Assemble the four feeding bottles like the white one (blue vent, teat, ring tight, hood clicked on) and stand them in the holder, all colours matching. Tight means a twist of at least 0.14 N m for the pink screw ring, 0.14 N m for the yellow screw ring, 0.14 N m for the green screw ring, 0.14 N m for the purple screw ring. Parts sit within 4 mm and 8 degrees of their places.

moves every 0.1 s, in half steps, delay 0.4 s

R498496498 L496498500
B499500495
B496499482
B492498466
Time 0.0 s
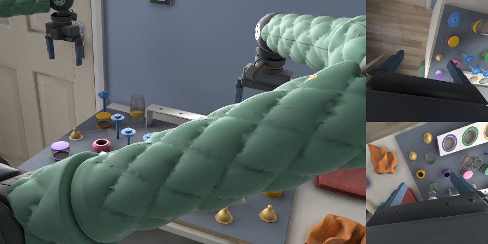C527 R557602458500600500408500540110e562531332 L402609563500600500592500460110e284571523

B488498450
B485498439
B483497431
B483497431
L498498500 B485497436
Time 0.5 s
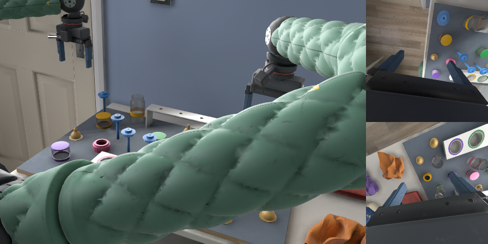C527 R562602444500600500411500546110e560531321 L415609559500600500589500454110e291571526

B487497443
B490498457
B494499473
hold
hold
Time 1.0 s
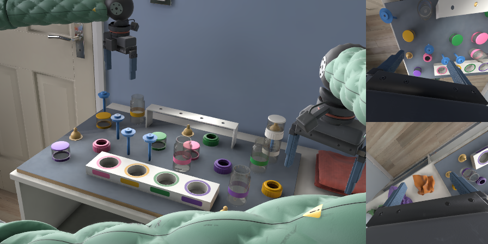C527 R575602392500600500424500565110e543531274 L458608538500600500576500435110e329571535

hold
hold
hold
hold
hold
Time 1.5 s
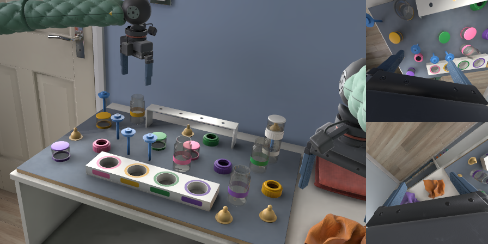C527 R576602378500600500429500570110e535531259 L469609532500600500571500430110e344572536

hold
hold
hold
R501498492501498490476 L507490488500498500500
R505502484502494478500 L522486475500496500460
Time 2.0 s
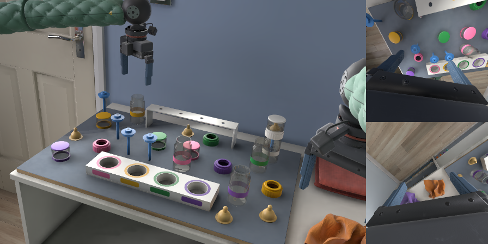C527 R576602378500600500429500570110e535531258 L469608531500600500571500430110e344571536

R510502477501488462500 L545496453500494500460
R514500471501482450500 L567512432500490500462e584492496
R517496463504474444500 L578522421500488500500e597492493
R517494457506466444500 L580522421500488498500
R510492465507466454500 L567518432500490498500
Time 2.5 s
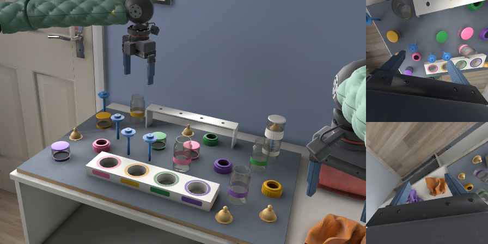C527 R577603377507600500428505569086e534532256 L471608529500600500572500431104e346570536

R504490476507468462500 L556516444500492500500
R501488484504472468500 L547514453500492500500
R498486494504468468500e481538459 L549518451500492498500e567500487
R496482504506462466500e458492465 L556518444500492498500e575498483
R493478508508460465500e442456470 L558516438500490500500e584502480
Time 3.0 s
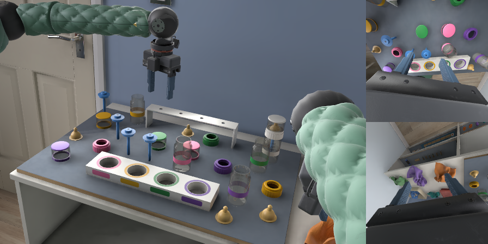C527 R581603367551585515422538550086e528544238 L492613510500600500579500439066e367569535

R493478514513456463500e448478466 L567520430500488500500e594506474
R491480519517452461500e465522461 L575522425500488498500e600506469
R488482523519450461500 L582524421500488498500e603508463
R484482529521450461500 L582524419500488498500e603510459
R475484538521450461500 L578524421500488500500e601512455
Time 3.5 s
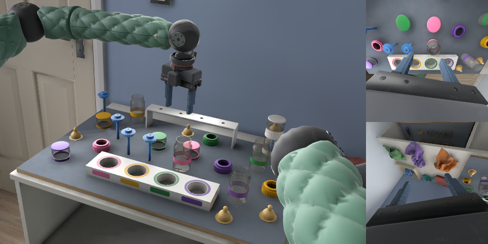C527 R581599367565565539424559527086e518550225 L507618495499600500584501446066e384568531

R464488550521448459500 L575524425500488500500e600514451
R453492565519450459500e544598499 L577524425500488498500e598514447
R444496582515452459500e567608519 L578524423500488498500e596516443
R439500596511458461500 L573524427500490498500e588514442
R439500602509466463500 L560524438500492498500
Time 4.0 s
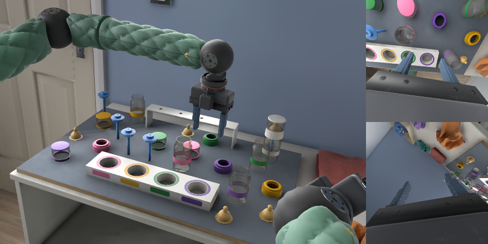C527 R578596375557533575441580509086e511559214 L529625475499600500589501455066e409569522

R434500608507472462500 L543522455500494498500
R437500604506476464500 L522522477
R433500604506480464500 L505514490498498498500
R431500597507482460500 L498508498
R425502593507482456500 L496500500500500500500
